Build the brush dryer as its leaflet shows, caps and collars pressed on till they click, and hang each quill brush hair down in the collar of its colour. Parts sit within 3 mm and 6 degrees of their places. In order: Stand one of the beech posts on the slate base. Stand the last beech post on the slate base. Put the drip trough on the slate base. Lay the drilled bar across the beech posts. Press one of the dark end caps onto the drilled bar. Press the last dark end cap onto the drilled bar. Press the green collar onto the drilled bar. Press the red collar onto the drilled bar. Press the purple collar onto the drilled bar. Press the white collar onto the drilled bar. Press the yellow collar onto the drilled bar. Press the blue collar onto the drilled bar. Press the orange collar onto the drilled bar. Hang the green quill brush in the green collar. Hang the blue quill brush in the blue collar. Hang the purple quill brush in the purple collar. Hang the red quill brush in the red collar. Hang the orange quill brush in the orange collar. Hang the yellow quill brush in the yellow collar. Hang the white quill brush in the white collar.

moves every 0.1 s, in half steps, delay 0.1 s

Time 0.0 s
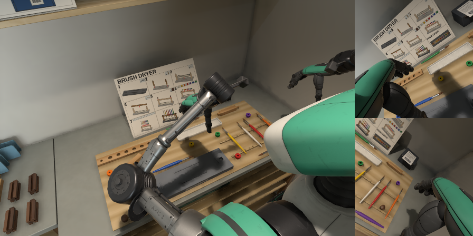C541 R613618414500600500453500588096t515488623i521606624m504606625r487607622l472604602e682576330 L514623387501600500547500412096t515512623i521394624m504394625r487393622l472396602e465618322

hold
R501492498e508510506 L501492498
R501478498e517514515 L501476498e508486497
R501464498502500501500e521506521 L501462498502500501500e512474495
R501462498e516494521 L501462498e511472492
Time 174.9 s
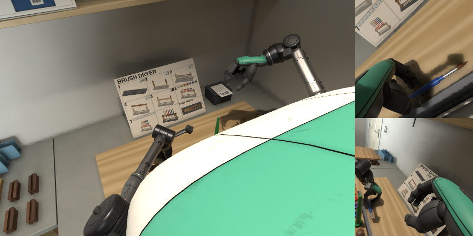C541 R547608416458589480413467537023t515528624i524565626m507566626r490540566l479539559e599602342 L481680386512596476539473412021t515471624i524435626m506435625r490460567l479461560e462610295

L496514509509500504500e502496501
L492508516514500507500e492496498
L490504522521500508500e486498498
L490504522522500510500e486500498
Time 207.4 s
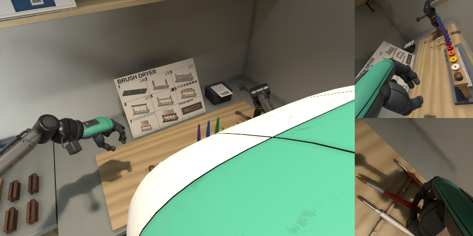C541 R586672430486597482583522551001t517535606i518556608m507544563r490542556l478541551e577615340 L444628367524596512434525429022t515472624i524435625m507435625r490460566l479461560e407574263

R468424525483466485500
R466428521485466484500
R464432516485468484500
R461436513486468482500
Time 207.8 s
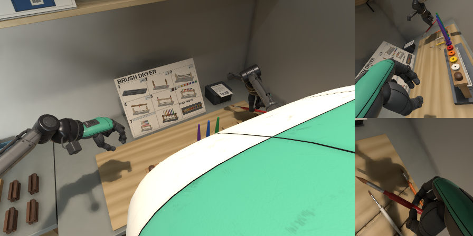C541 R580656434502595468571521567001t517535606i518556608m507544563r490542556l478541551e571600348 L444628367524596512434525429022t515472624i524435625m507435625r490460566l479461560e407574263

R458438509486468482500
R455442506489466482500
R455444501489466482500
R453450498490468480500
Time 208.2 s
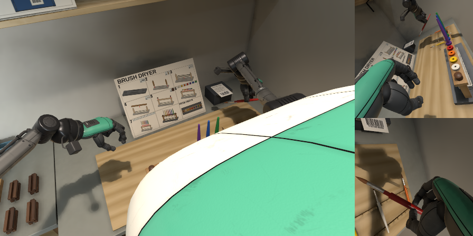C541 R572643436521590462557520580001t517535606i518556608m507544563r490542556l478541551e564589351 L444628367524596512434525429022t515472624i524435625m507435625r490460566l479461560e407574263

R450452494492468479500
R447456491492468479500
R445462485492466479500
R446462484495466478500
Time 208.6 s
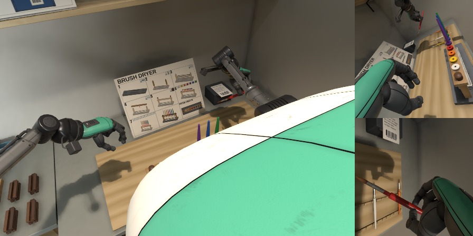C541 R563633435543583464540518590001t517535606i518556608m507544563r490542556l478541551e559590350 L444628367524596512434525429022t515472624i524435625m507435625r490460566l479461560e407574263

R446468479497468479500
R445470476497468479500
R444474474498468477500
R443476471499468478500
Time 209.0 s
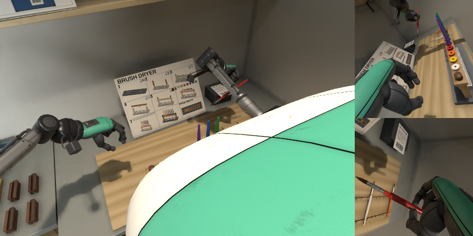C541 R552625432563574475520516597001t517535606i518556608m507544563r490542556l478541551e556598347 L444628367524596512434525429022t515472624i524435625m507435625r490460566l479461560e407574263

R444480469501468478500e504534486
R445484467501468478500
R445486466504468478500
R444488465506468478500
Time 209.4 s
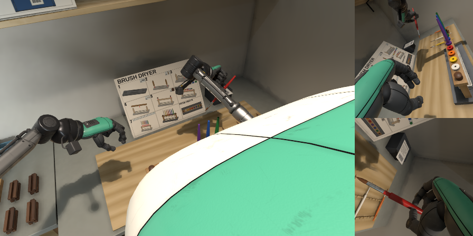C541 R541621427578563492499513599001t517535606i518556608m507544563r490542556l478541551e556605344 L444628366524596512434525429022t515472624i524435625m507435625r490460566l479461560e407574263

R443490462506468478500
R443490460506468478500
R444490459508468479500
R447492458509468480500
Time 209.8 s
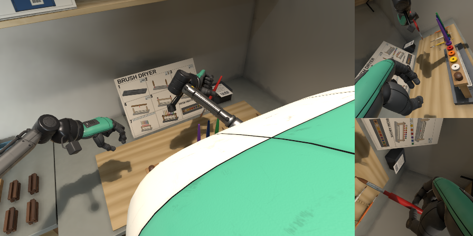C541 R530618420586550514478511597001t517535606i518556608m507544563r490542556l478541551e558612340 L444628367524596512434525429022t515472624i524435625m507435625r490460566l479461560e407574263

R448492456511468481500
R450494452513468482500
R449492449515468483500t501504499i501494497m500501499r500501499
R448494445514468484500
